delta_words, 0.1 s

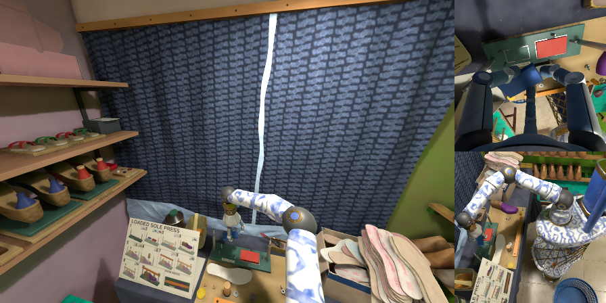R 35 694 588, 12 99 0, 60 -7 -79, 38, tips 0 -28 146, 23 13 146, -23 14 147. Base. Head -13 21. Camera 1633, 0 36 93, 100 0 0

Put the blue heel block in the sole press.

R left 4 down 53 away 6 tipaway 1 cw 8 tipright 1 close 15t500510496i500500500m509488495 B500500500
